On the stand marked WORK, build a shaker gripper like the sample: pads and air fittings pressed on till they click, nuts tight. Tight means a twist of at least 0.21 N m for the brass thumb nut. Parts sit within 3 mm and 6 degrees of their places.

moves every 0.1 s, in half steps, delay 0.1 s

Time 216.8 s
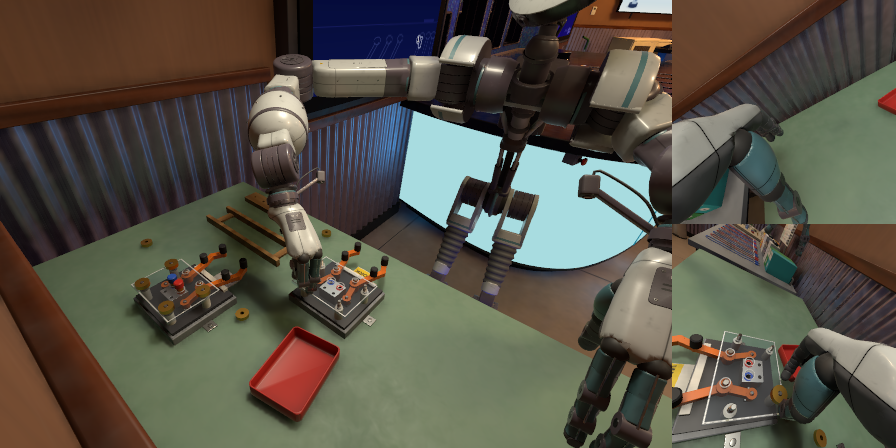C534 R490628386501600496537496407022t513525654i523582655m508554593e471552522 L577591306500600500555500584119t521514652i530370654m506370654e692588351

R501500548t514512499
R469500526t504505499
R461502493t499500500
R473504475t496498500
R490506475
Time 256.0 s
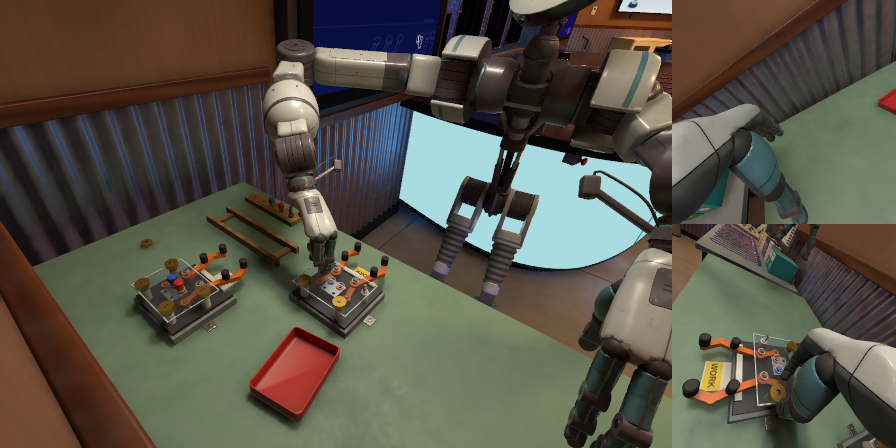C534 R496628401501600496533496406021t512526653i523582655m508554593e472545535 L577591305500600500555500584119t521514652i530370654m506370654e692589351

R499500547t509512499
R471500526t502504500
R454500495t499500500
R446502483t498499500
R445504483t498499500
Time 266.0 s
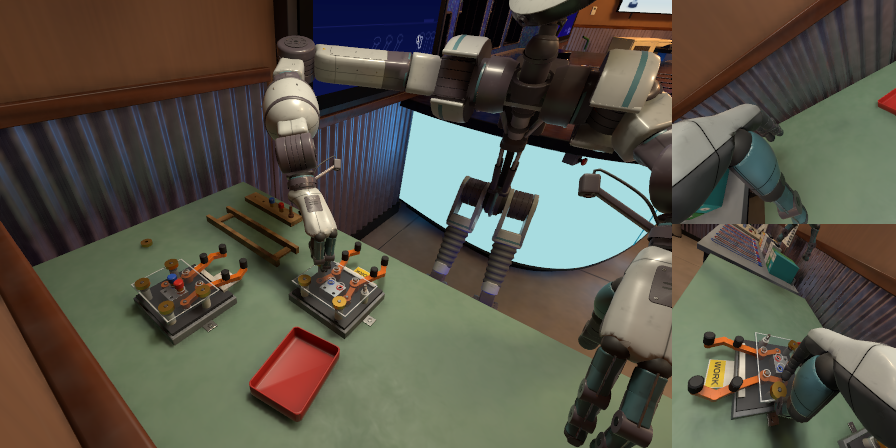C534 R495628403501600495533495406016t518531653i523581654m508554593e472543536 L578591306500600500555500584119t521514652i530370654m506370654e692589351

Rt503504500
hold
hold
R498500510t500504499
R492500517
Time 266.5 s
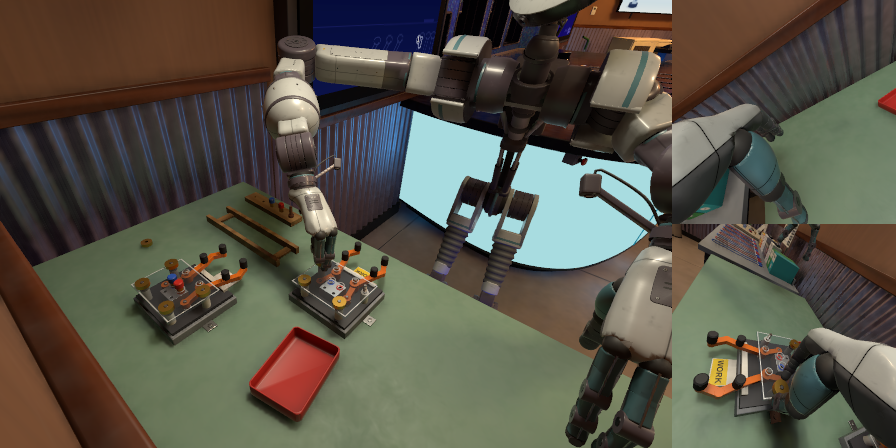C534 R495628404501600495533495406014t524534654i523582655m508554593e472543538 L578591305500600500555500584119t521514652i530370654m506370654e692589351

R472500512t499501500
R459500499t498498500i500497499
R475502474i500494499
R507502452
R532500471t499499500i500499500e497488462
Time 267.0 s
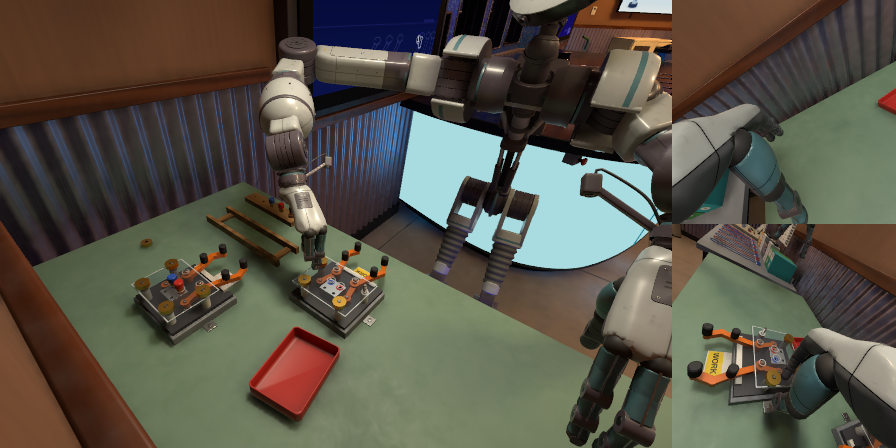C534 R490628404501600495532495406013t522535653i523582655m508554593e472544538 L578591306500600500555500584119t521514652i530370654m506370654e692589351

R545500502
R553498519i500501500
R555500521t508504500
R531500536t512510500
R495500546t508511499
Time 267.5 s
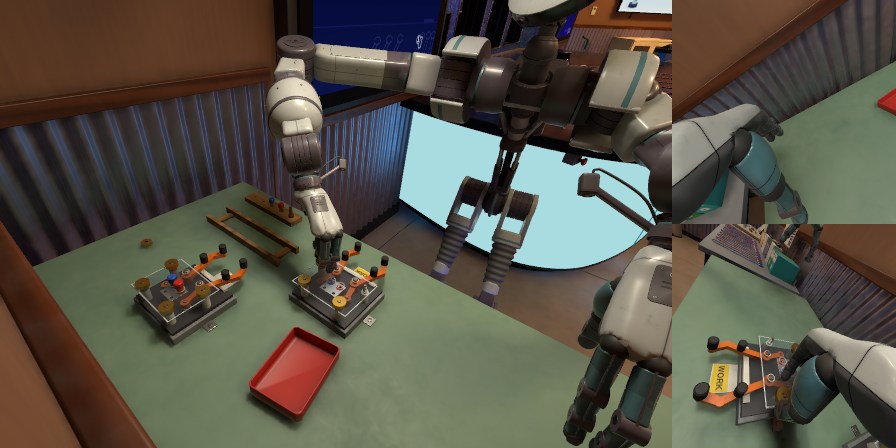C534 R501628403501600495533495406018t520530654i523582655m508554593e472543538 L577591306500600500555500584119t521514652i530370654m506370654e692589351

R467502527t501503500
R455502498500500498500t498500500
R448502484e498496483
R445504481t498499500i499495499e498494483
R471504466t499499500i500492499
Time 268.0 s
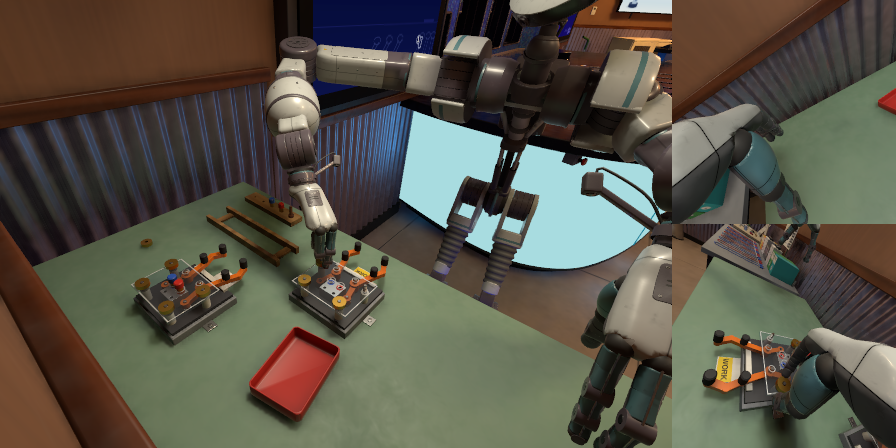C534 R492628406502600495533495406015t522535653i523588656m508554593e472543540 L578591305500600500555500584119t521514652i530370654m506370654e692588351

R507502452i500495499
R533500473i500499500
R544498504
R551498518i500501500
R555500521t508503500e502490511
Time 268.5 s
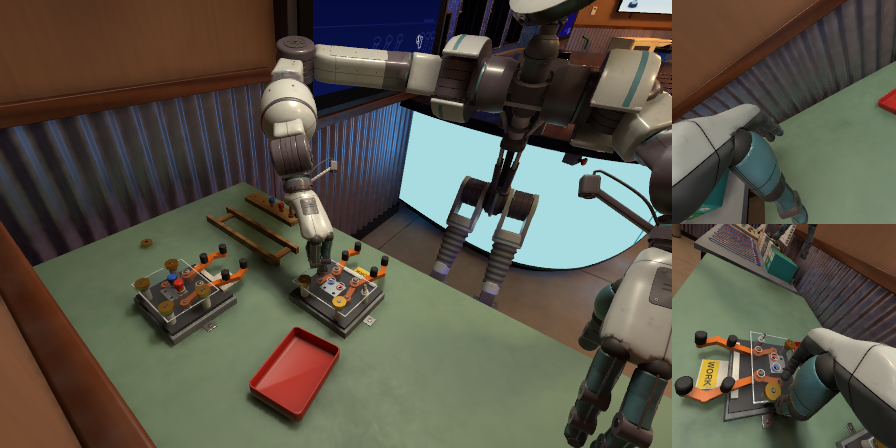C534 R494628400501600496532496406016t514531653i523581655m508554593e472543534 L578591305500600500555500584119t521514652i530370654m506370654e692588351

R532500536t514508500
R502498546t512511499
R471502528t503504499
R458500496t498500500
R473500475
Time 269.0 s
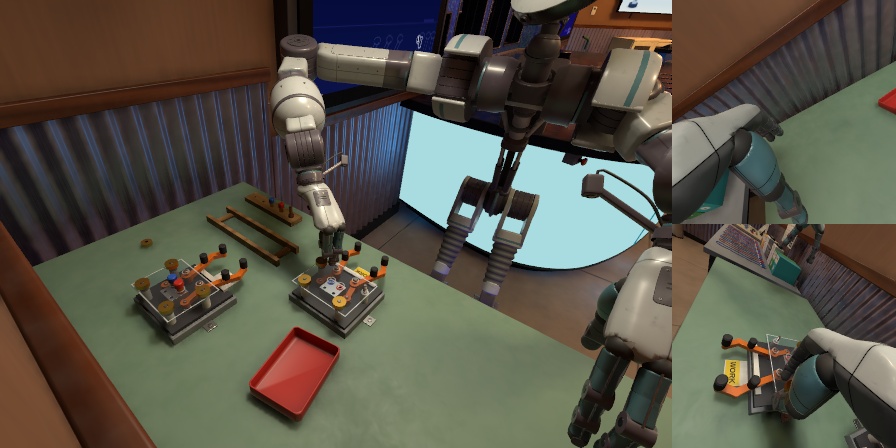C534 R498628408501600495532495406012t525536653i523582655m508554593e473543542 L578591305500600500555500584119t521514652i530370654m506370654e692588351

R484502472i498499500
R496508483t499499500
hold
R502498500
Rt499501500
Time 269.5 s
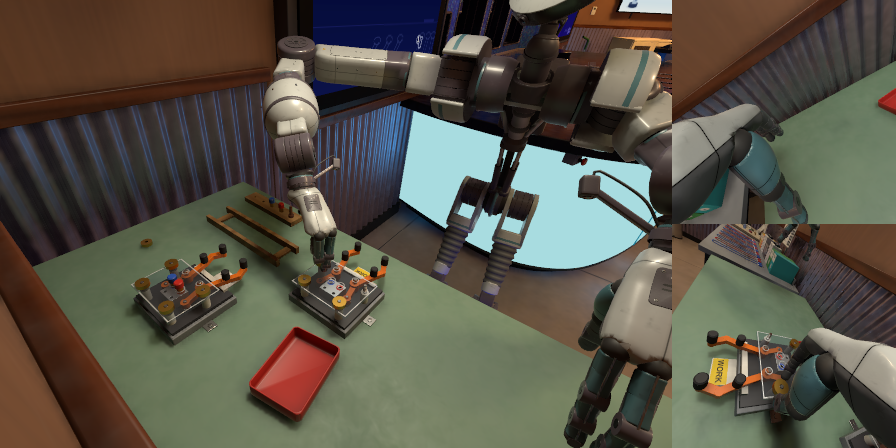C534 R495629404502600496533495406014t522533653i523582655m508554593e472543538 L577591305500600500555500584119t521514652i530370654m506370654e692588351

hold
hold
R500500500t500496500i499504500
R500498500t500494500i499505500
Rt500494500
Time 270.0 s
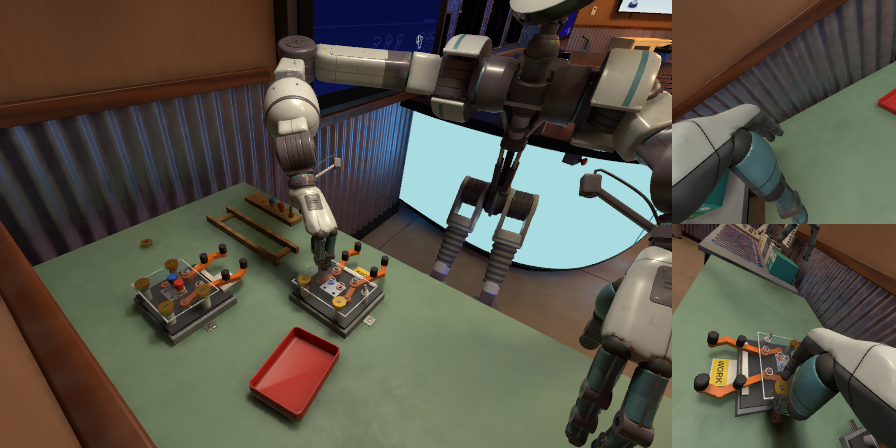C534 R495628404502600496532495406017t521532653i523584655m508554593e472543538 L578591305500600500555500584119t521514652i530370654m506370654e692588351

R500496500t501498500
R500484500i500501500
R496468501t500501500e501486504
R476456507500506500500
R449454515502512500500
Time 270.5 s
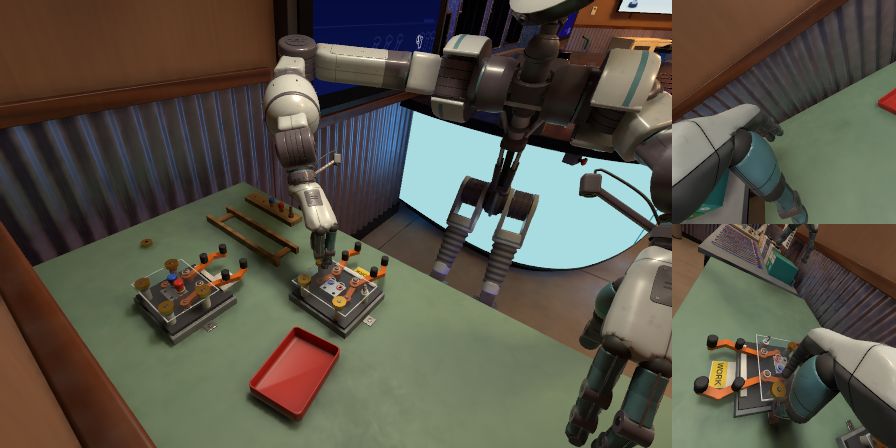C534 R495625404502600495532495406022t522528653i522587655m508554593e472541538 L578591305500600500555500584119t521514652i530370654m506370654e692589351

R414468523502520500500
R388496531502530500500e508500537
R377510532502530500500
R376512530500526500500
R377518533502524500500
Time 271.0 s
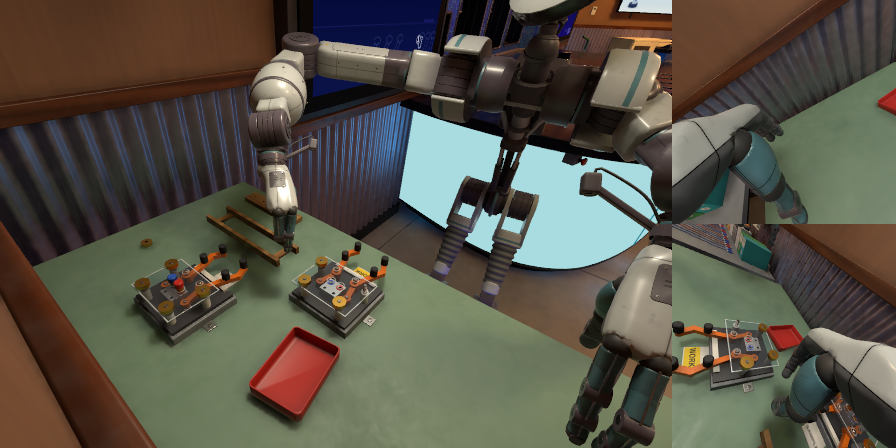C534 R468619411501600497510496401022t521529653i522587655m508554593e474542549 L578590305500600500555500584119t521514652i530370654m506370654e692588351

R375512532501524502500e502504511
R377508533501524502500e501498504
R377510532501524502500e500500500
R377510532501524502500
R377514532501524502500
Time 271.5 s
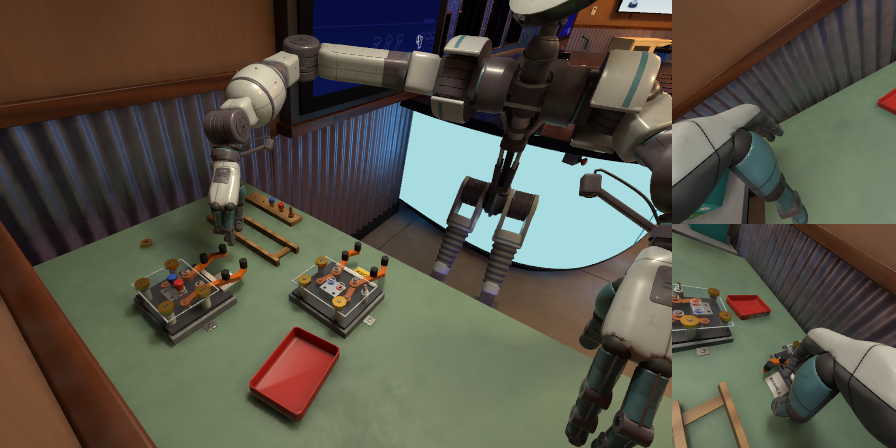C534 R435622420501600498488498401022t521529653i522587655m508554593e474543550 L578590305500600500555500584119t521514652i530370654m506370654e692589351

R376512530501524502500
R376512530501524502500e494504474
R377512533501524502500e492502465
R375510532501526502500e493502459
R378510529501530502500e493506453
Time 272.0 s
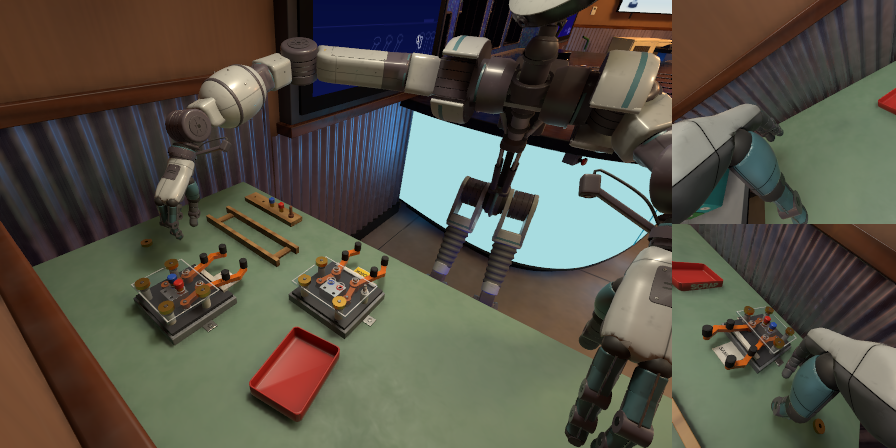C534 R401626430501600499466499406022t521529653i522587655m508554593e473545542 L578591305500600500555500584119t521514652i530370654m506370654e692588351

R384518530501534502500e490508446
R397526527501526502500
R415526519501516502500
R448538512501510502500
R474536504
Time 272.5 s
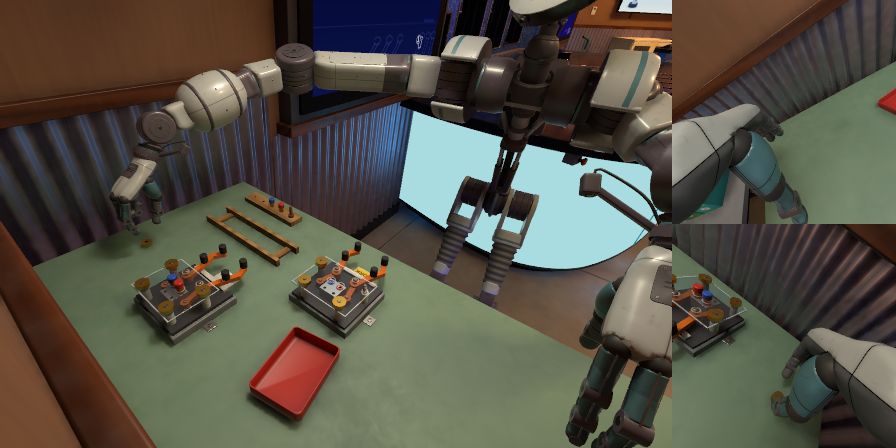C534 R374631437502600500446501416022t521529653i522587655m508554593e471551528 L578591305500600500555500584119t521514652i530370654m506370654e692589351

R492522500501502504500
hold
R500500498
R500500500500500500500
hold
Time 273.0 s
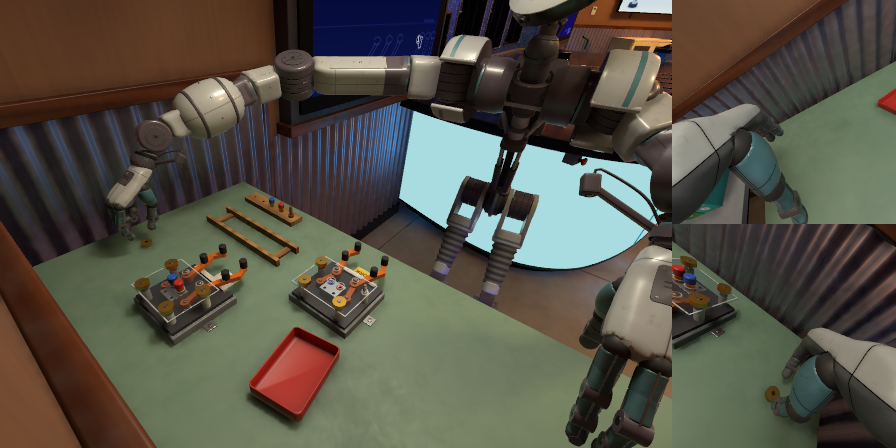C534 R372635437500600500445500417022t521529653i522587655m508554593e471552527 L578591305500600500555500584119t521514652i530370654m506370654e692589351

hold
R500510498
R502520500
R502532500
R500536500
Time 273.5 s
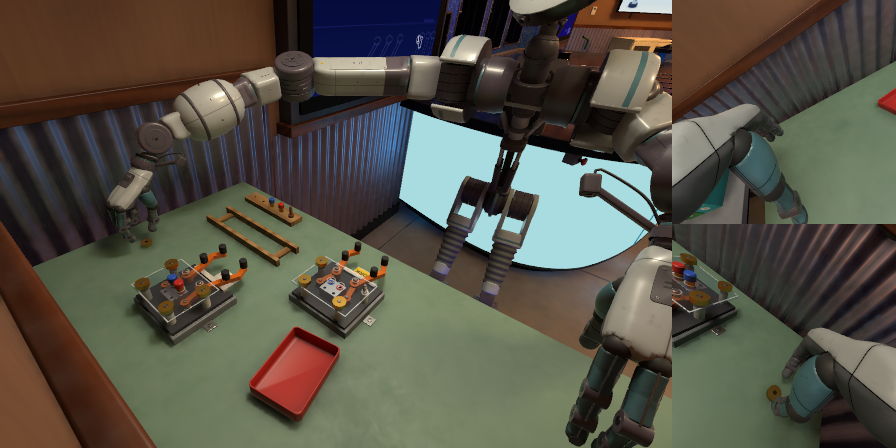C534 R373638437500600500445500416022t521529653i522587655m508554593e471554526 L578591305500600500555500584119t521514652i530370654m506370654e692589351

R498532500e501508488
R498522501e502502492
R500508500e500502498
R502502500
hold
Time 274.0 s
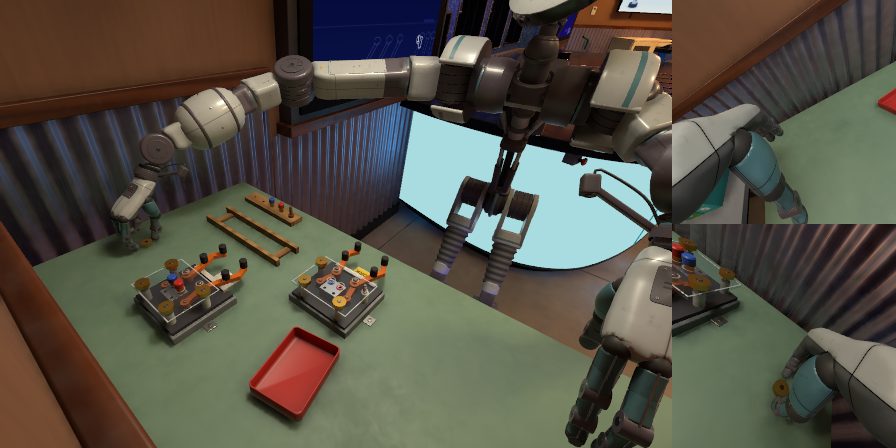C534 R372644437500600500445500417022t521529653i522587655m508554593e471556524 L578591305500600500555500584119t521514652i530370654m506370654e692589351

hold
Rt500502500i500498500
Rt500506500i500494500
hold
Rt500505500i501494500
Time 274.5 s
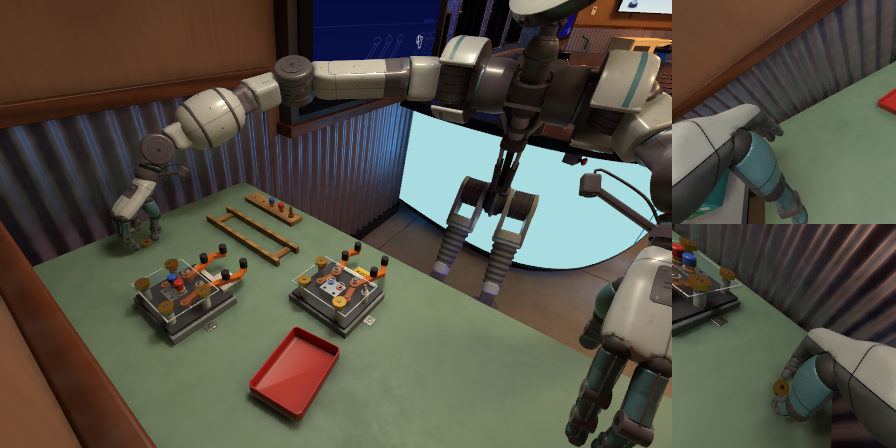C534 R372644437500600500445500416015t521533653i523583655m508554593e471556524 L578591305500600500555500584119t521514652i530370654m506370654e692589351

Rt500504500i501494500
Rt500501500i501494500
Rt500504499i500495499m500500499
Rt501510497i501491497m500500496
Rt501515496i502487496
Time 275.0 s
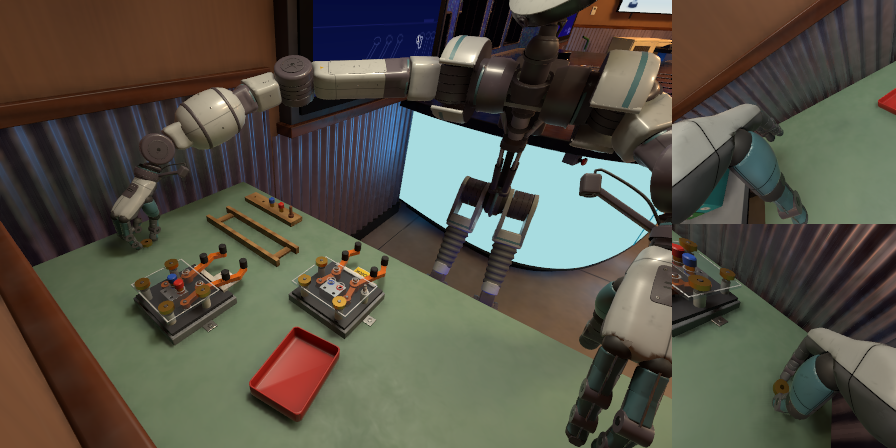C534 R372644437500600500445500416012t521534654i523579655m508554592e471556524 L578591305500600500555500584119t521514652i530370654m506370654e692589351

Rm500500496
Rt501515496i502486496m500500496
Rm500500496
Rm500500496
R500498500
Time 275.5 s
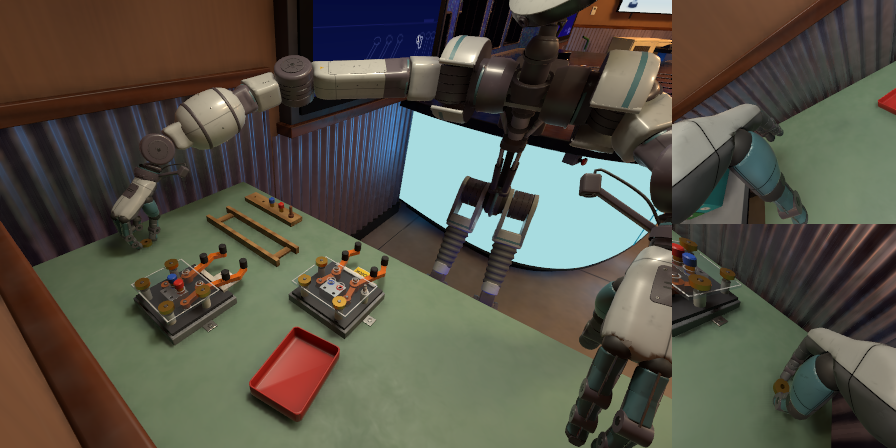C534 R372644437500600500445500416010t521536653i523579655m509555585e471556524 L578591305500600500555500584119t521514652i530370654m506370654e692589351

R500484500m500500496
R502464499500498500500
R514436495500492500500m500500496
R531418489500486500500
R568432475500478500500m500501498e504458544
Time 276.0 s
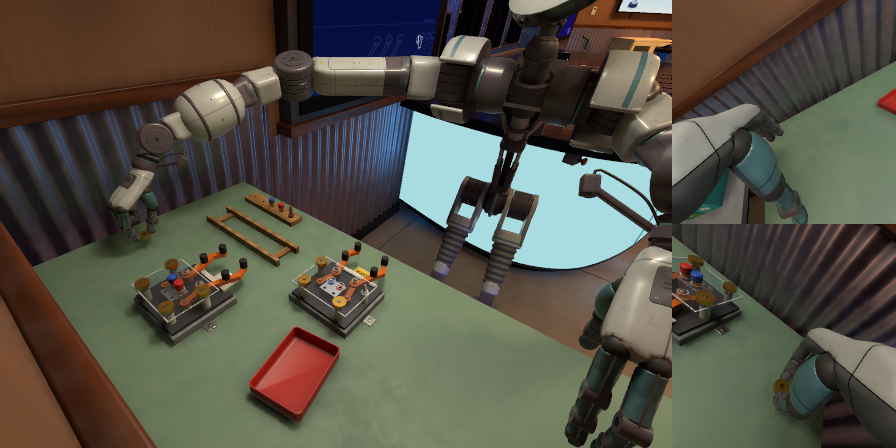C534 R376632436500600500450500414010t521536653i523579655m509555580e471550529 L578591305500600500555500584119t521514652i530370654m506370654e692589351

R599458466500474500500
R614478459500474498500
R617490458500476498500
R615492455500478498500e504490528
R617490456500478498500e504484519
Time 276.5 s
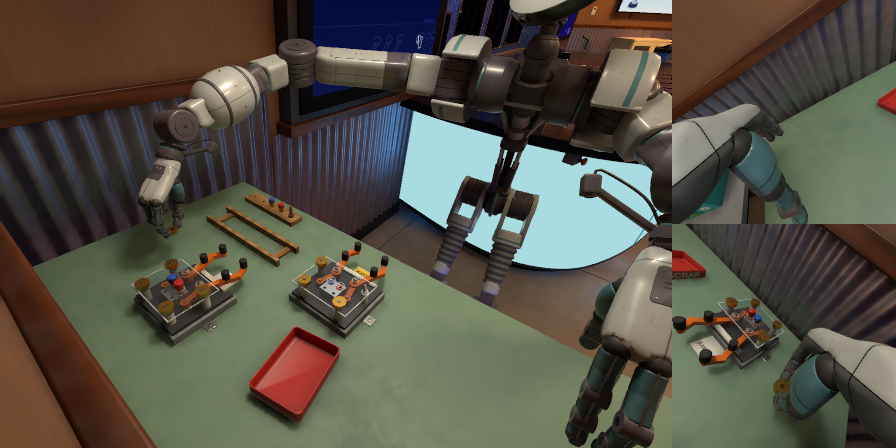C534 R401625427498600500468500405010t521536653i523579655m509556579e472545540 L578591305500600500555500584119t521514652i530370654m506370654e692589351

R617490458501478496500e503488513
R617490458499480496500e502490509
R619494458499480498500
R617490456500478498500
R617490458500478498500e498492489
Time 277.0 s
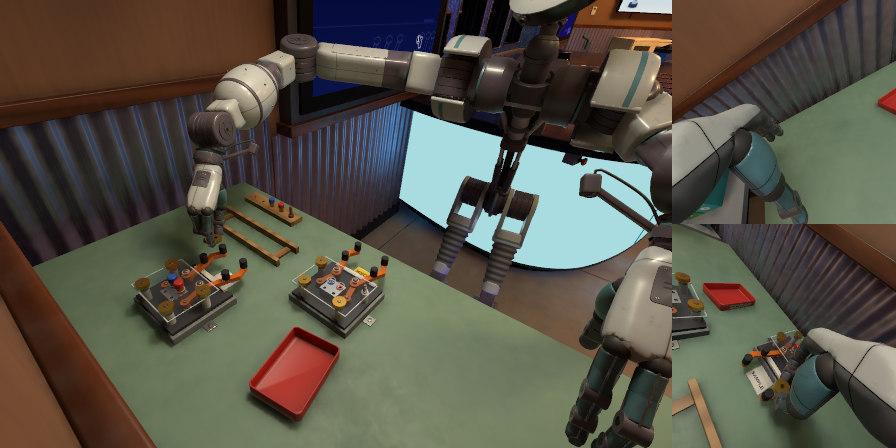C534 R436622414499600500489500401010t521536653i523579655m509556579e473542544 L578591305500600500555500584119t521514652i530370654m506370654e692589351

R615490455500478498500e498488483
R617490456500478498500e497492479
R617490456500476498500e496492472
R615490457499476498500e496492466
R615490457499478498500e497486462
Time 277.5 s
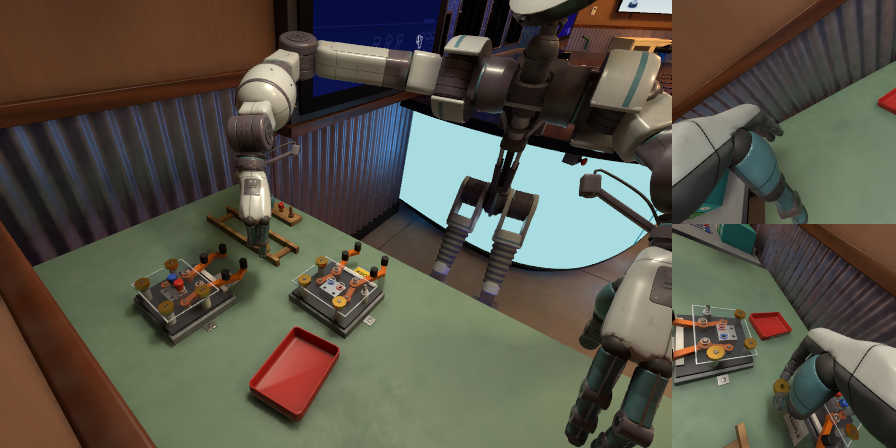C534 R467619402499600500511500401010t521536653i523579655m509556579e472539537 L578591305500600500555500584119t521514652i530370654m506370654e692588351

R616492460501478496500e496488456
R615488457500476498500e496488446
R615494457500476498500e497492444
R615488455499476498500t502514497e499484442
R611488458499474498500
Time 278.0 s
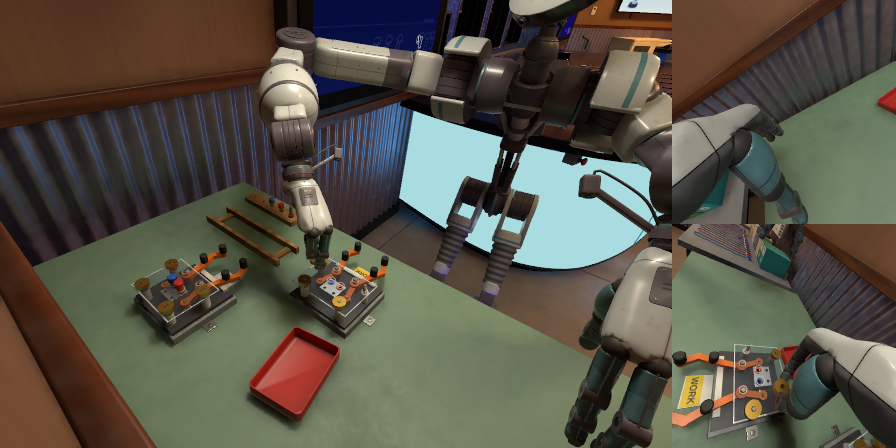C534 R499617390500600500532500405011t521536653i523579655m509556579e472535523 L578590305500600500555500584119t521514652i530370654m506370654e692589351

R605498463500470498500
R592510468500478498500e503502437
R572520472500488500500e505498446
R541530485500492500500e502508466
R514528495e502508484
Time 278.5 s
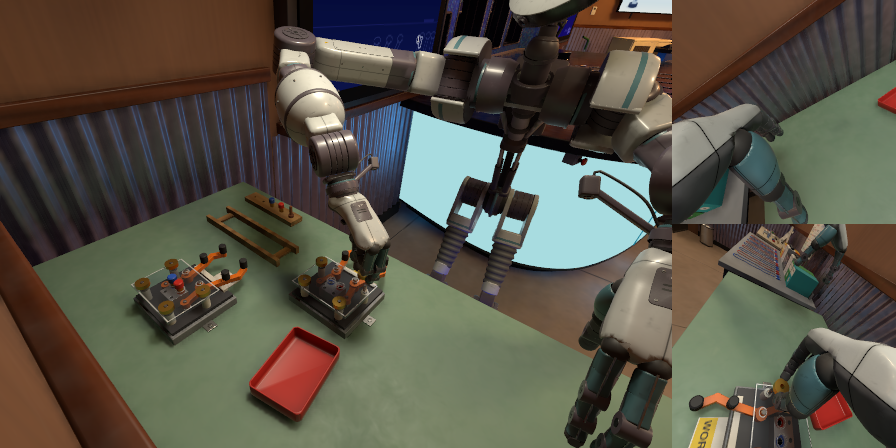C534 R520620382499600500548500412011t522536653i523579655m509556579e473535508 L578590305500600500555500584119t521514652i530370654m506370654e692588351

R499528504499498498500
hold
hold
hold
hold
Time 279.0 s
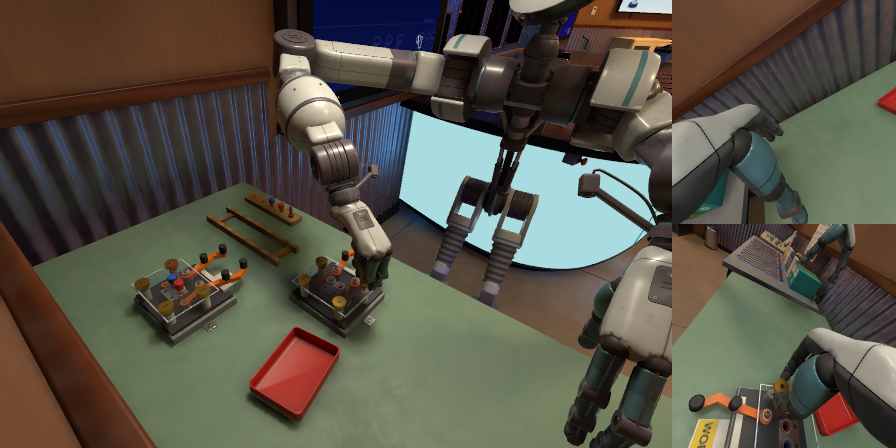C534 R520623383500600499549499413011t522536653i523579655m509556579e472536508 L578591305500600500555500584119t521514652i530370654m506370654e692588351

hold
R500502502
R497504503498500500500
hold
R500504500
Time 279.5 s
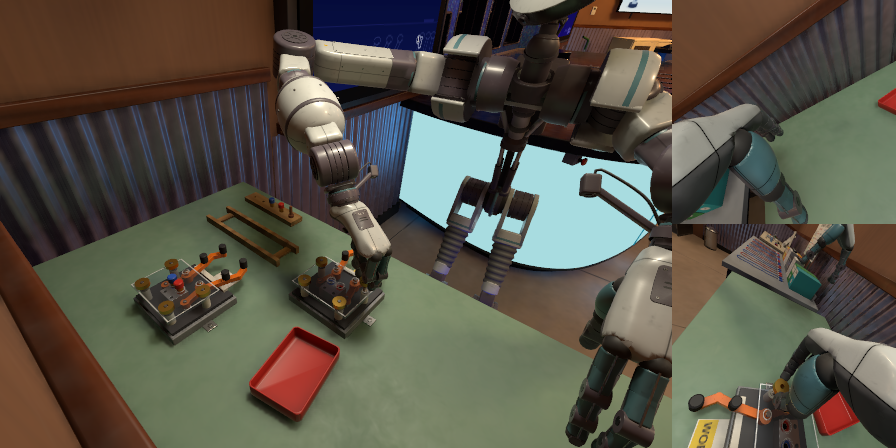C534 R520624383501600499549499413011t522536653i523579655m509556579e472537508 L578591305500600500555500584119t521514652i530370654m506370654e692588351

R500506500
R500508500
R500506500
R500506500
R500508500
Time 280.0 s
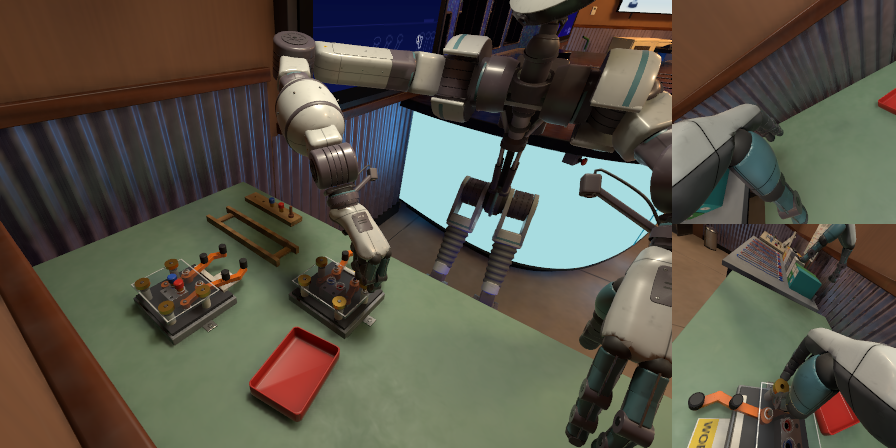C534 R520626383500600499549499413011t522536653i523579655m509556579e472538508 L578591305500600500555500584119t521514652i530370654m506370654e692588351

R500510500
R500508500
R500506500
hold
hold
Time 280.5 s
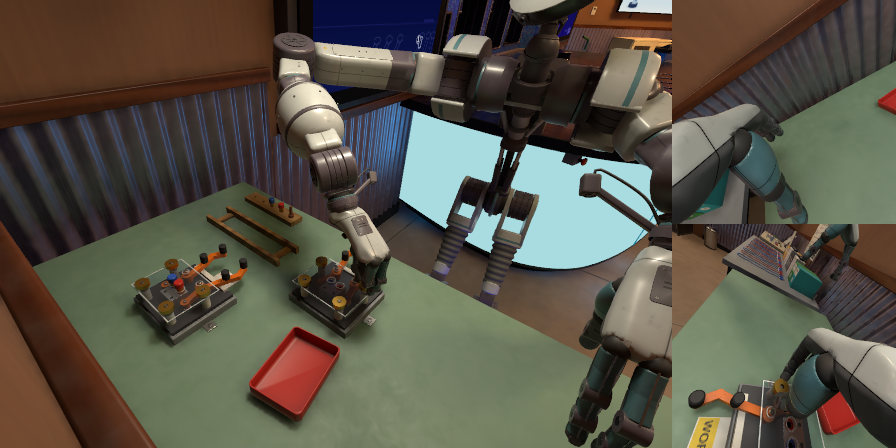C534 R520627383500600499549499413011t522536653i523579655m509556579e472539508 L578591305500600500555500584119t521514652i530370654m506370654e692588351

R496500507498500500500t501511497i501489497
R489500512495500497500t500504499i500496499
R470500507t500499500i500499500
R456500494t500497500i500498499
R478502470t500496501i501497499e502500474
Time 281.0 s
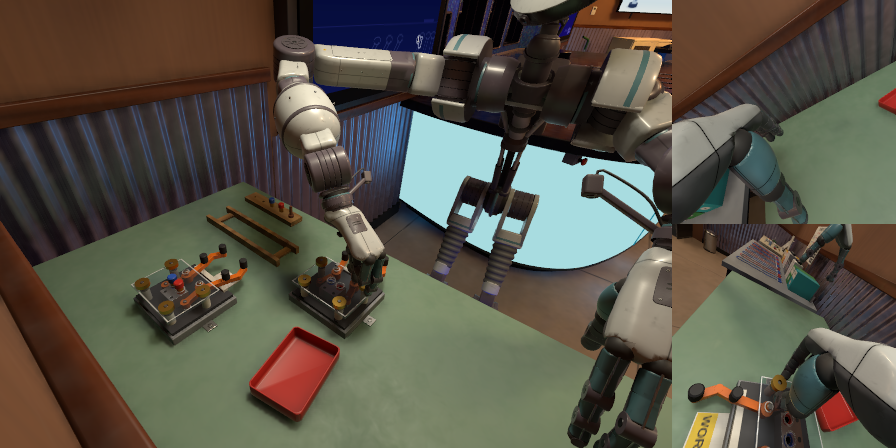C534 R515627383502600496549496413012t522537653i523582655m509556579e472541511 L578591305500600500555500584119t521514652i530370654m506370654e692588351

R515502454t500497500e506492448
R539500476i500502500m500499506e504490466
R545498511m500500507e502484499
R549500528t501501500m500499505
R548496530t508504501m500500503
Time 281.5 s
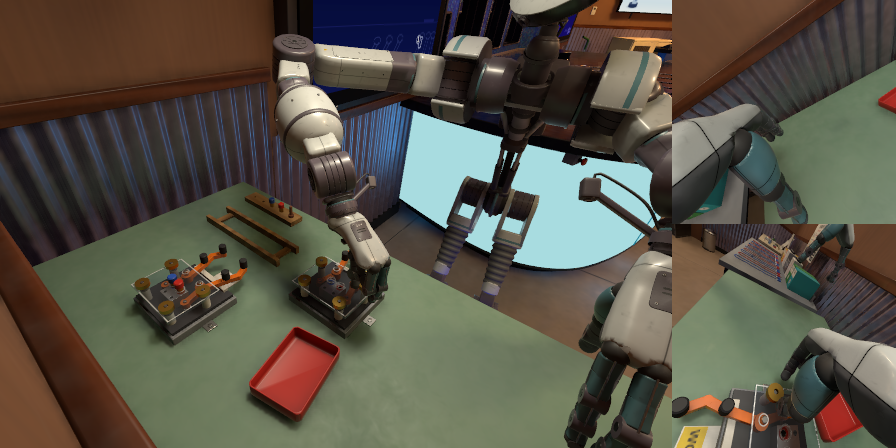C534 R522627380501600496549496413023t513525653i523582655m509555585e472538506 L577590305500600500555500584119t521514652i530370654m506370654e692588351

R527504543t512511500m500500503
R489498545t509513499
R464500520t502504499m500499504
R455502489t498499500m500499504e500504502
R451502474m500500503e499506487
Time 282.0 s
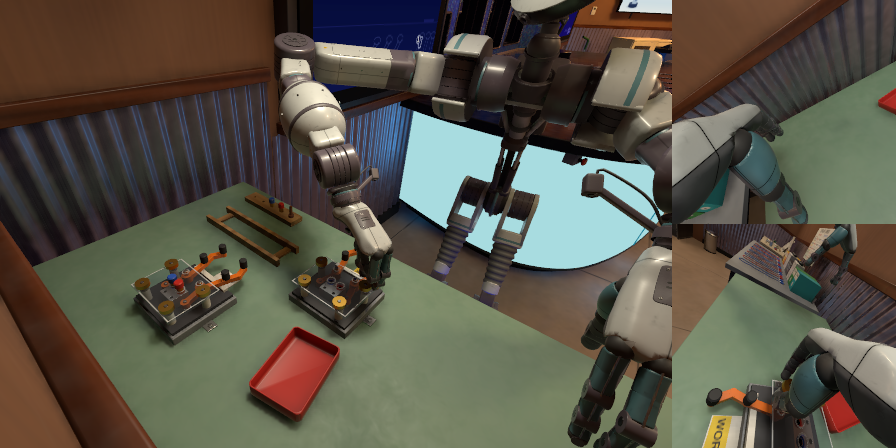C534 R521627387502600496549495413012t524536653i524584655m509554589e472539513 L578591305500600500555500584119t521514652i530370654m506370654e692588351

R449502471t498498500i499494499m500501502e499508485
R482506463i500492499e504502468
R515494452e508490448
R540500481i500499500m500500501e506490466
R546506515i500501500e500492498
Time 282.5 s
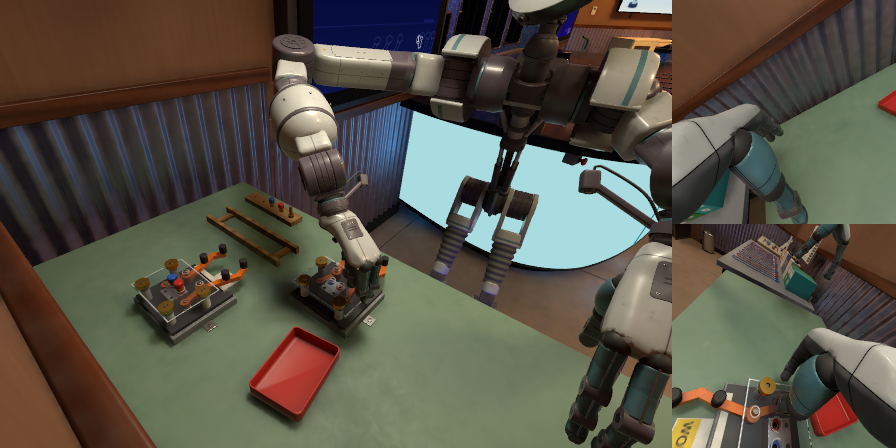C534 R517627378502600496549496413013t522534653i523580655m509555592e472539506 L577590306500600500555500584119t521514652i530370654m506370654e692588351

R548496524e501484506
R549502528t508505500i500501500
R524498539t511511500
R489498545t508513499
R466500523t502504499
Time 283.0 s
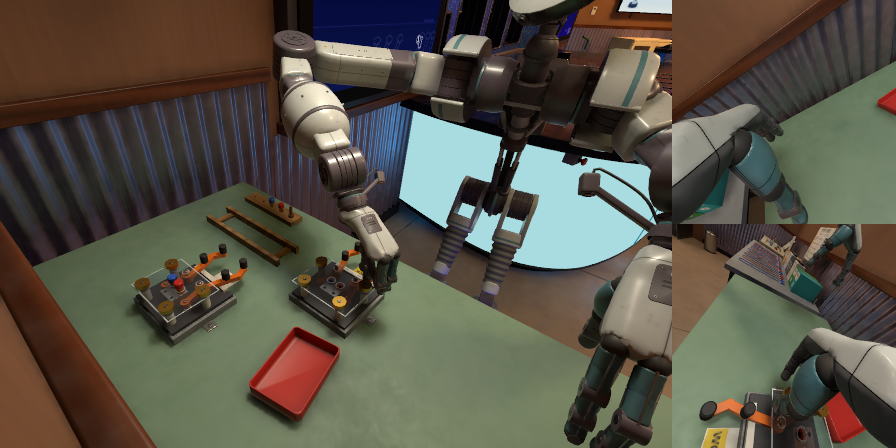C534 R524628387501600496549496413012t524535653i523582655m509554593e472538511 L578591305500600500555500584119t521514652i530370654m506370654e692588351

R455502489t498499500e500506502
R451500474e501504488
R449502471e501504488
R480504462i500492499
R517500455
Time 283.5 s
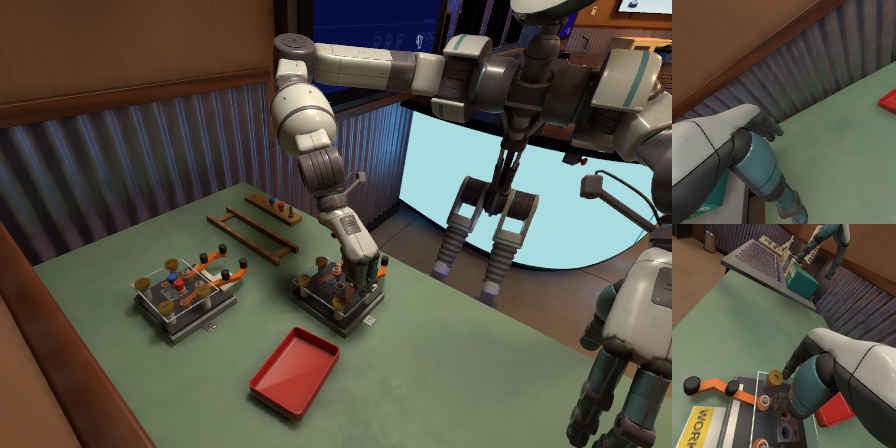C534 R514628382502600496549496413014t522535653i523583655m509554593e472540511 L578591305500600500555500584119t521514652i530370654m506370654e692589351

R538498478i500499500
R543498510i500501500
R547498526e501484506
R550500530t508504500e501482504
R526500539t511510499
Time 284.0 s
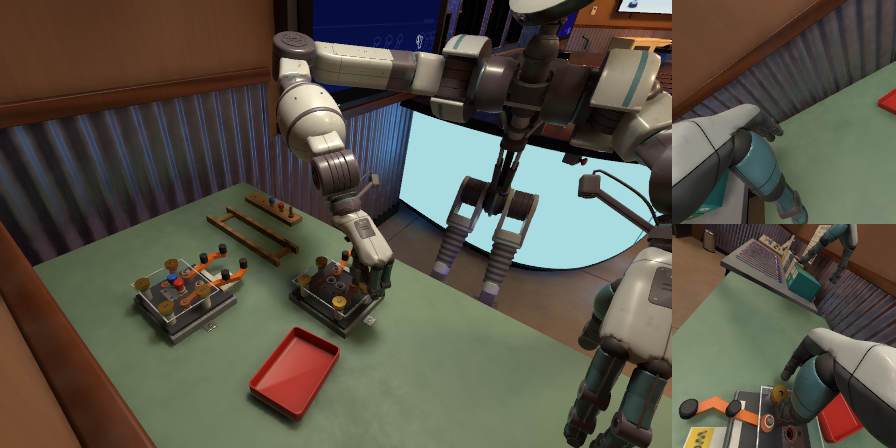C534 R524628382502600496549496413022t517525654i523582655m509554593e472537506 L577591306500600500555500584119t521514652i530370654m506370654e692589351

R491500545t508512498
R466500521t502504499
R455502489t499499500
R451502474t498498501e500504490
R449502471t498498501
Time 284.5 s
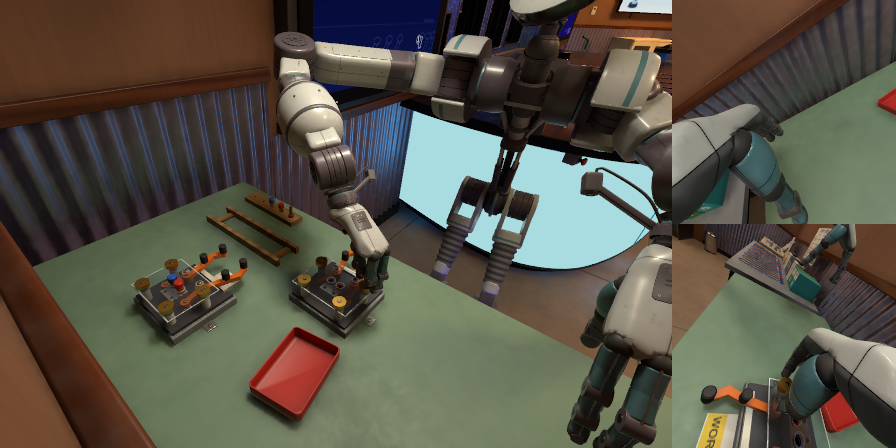C534 R518628385502600496549496413016t523535653i523588656m509554593e472539511 L578591305500600500555500584119t521514652i530370654m506370654e692589351

R480502462i500492498
R517502455t499500500i500496499
R538498478i500499500
R543498510i500501501e500484500
R547500526e501480506
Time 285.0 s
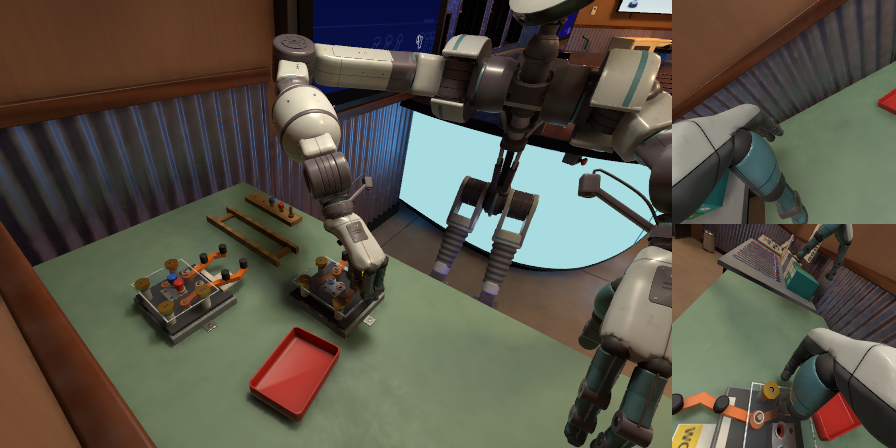C534 R520628379502600496549496413017t515531653i523582655m509554593e472538505 L578591305500600500555500584119t521514652i530370654m506370654e692589351

R550500530t508504500e501484506
R525496541t512510500e497492530
R491502547t509513499e494506552
R465500518t502505499e496508536
R458500488t498500500e500508502
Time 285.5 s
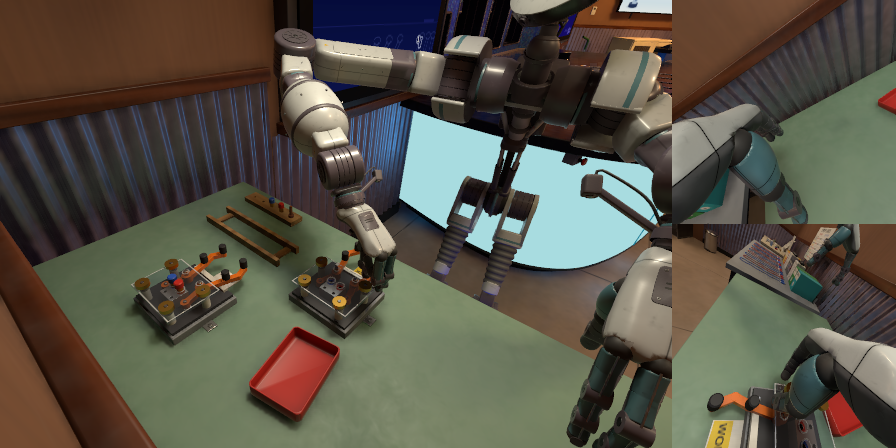C534 R523628388501600496549496413012t524536653i523582655m509554593e472537511 L578591305500600500555500584119t521514652i530370654m506370654e692589351

R452504476t497498500e500510490
R449504473i499495499e500510492
R478504462i500492498e503502470
R517502455i500496499
R539496476i500499500
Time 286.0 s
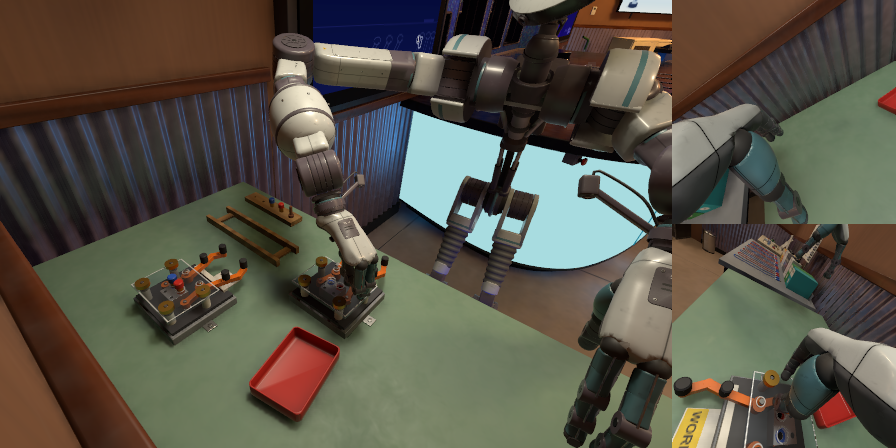C534 R516628378502600496549496413013t522534653i523581654m509554593e473539505 L577591306500600500555500584119t521514652i530370654m506370654e692588351

R540502514i500501500
R522500530i500501500
R505500530t507503500
R500500518t509505500
Rt507505499
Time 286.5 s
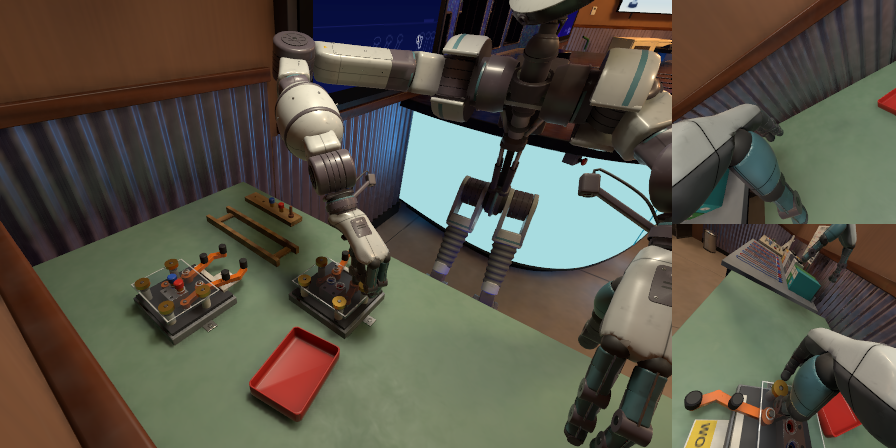C534 R520628383502600496549496413015t520532653i523581655m509554593e472538507 L578591306500600500555500584119t521514652i530370654m506370654e692588351

R500500498t503502500
Rt501501500
Rt500502500
R496500509
R489500514t499503499e498496516
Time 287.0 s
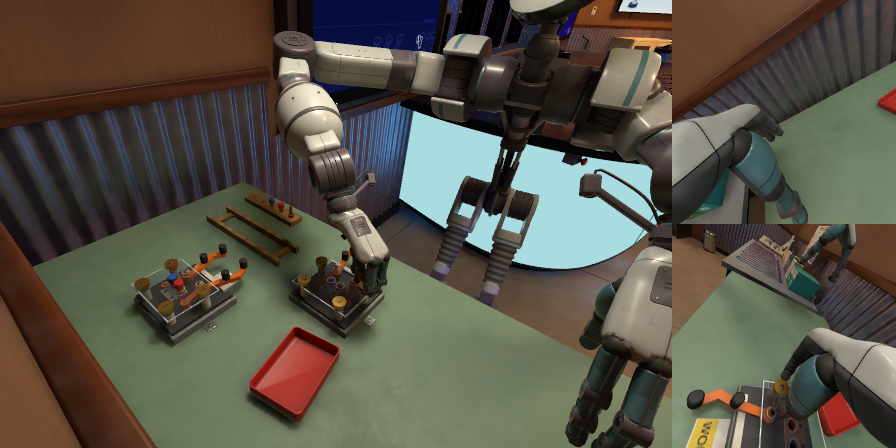C534 R520628383502600496549496413014t523533654i523581655m509554593e472538508 L578591305500600500555500584119t521514652i530370654m506370654e692588351

R472500506t499501499
R459502492t498499500
R479502468i500495499
R515502454e506498450
R539500476500500500500i500499500e506486466
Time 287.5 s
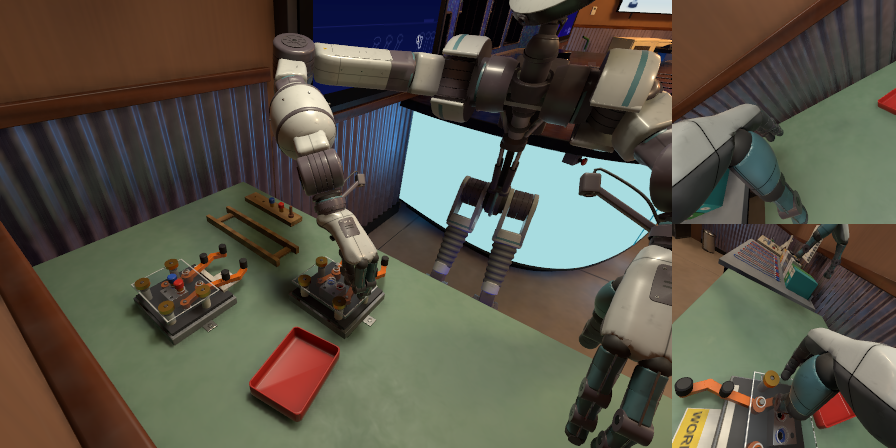C534 R516628379502600496549496413013t521534653i523582654m509554593e472539505 L577591306500600500555500584119t521514652i530370654m506370654e692589351

R544500513e503482497
R547496526
R550502532t508504500
R525498541t512510500
R489498545t509512499
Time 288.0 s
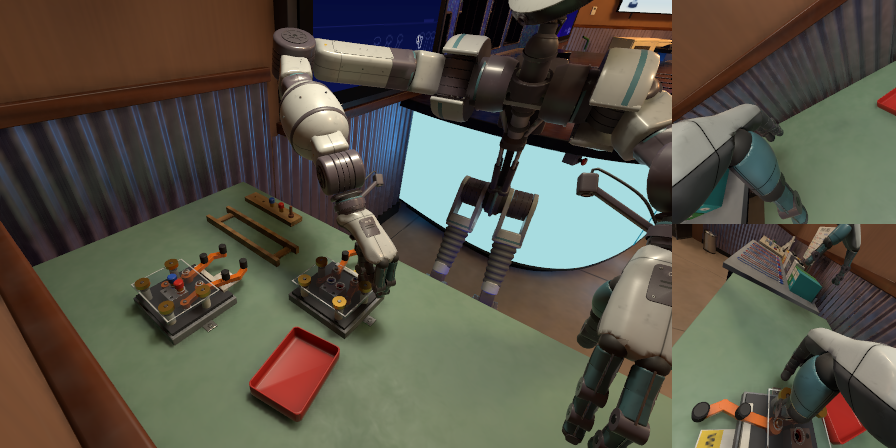C534 R525628385502600496549496413016t521532654i523582655m509554593e472536508 L578591306500600500555500584119t521514652i530370654m506370654e692588351

R464500520t502504499
R456502487t498500500e500504502
R451502474t497498500
R449502473
R478504464i500493499
